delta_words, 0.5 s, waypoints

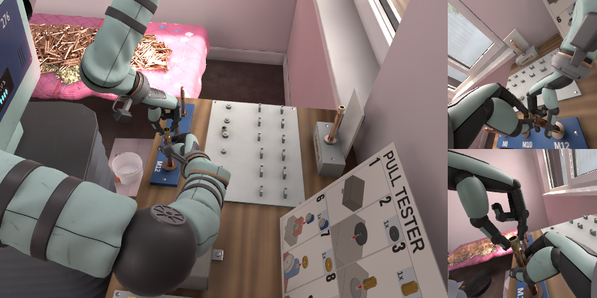R -111 588 567, -80 45 40, 45 0 89, 3, tips 13 28 105, 13 51 105, 5 37 62. L -103 535 565, 0 100 1, -89 0 -46, 4, tips 13 -28 104, 13 -51 105, 6 -37 53. Base. Camera 668, 3 72 69, 100 -4 0

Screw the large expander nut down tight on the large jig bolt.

R away 1 tipaway 0 open 1t500499500i500501500m500500500 L left 1 up 1 ccw 13 open 4t500503500i500497500m500500500 B500500500
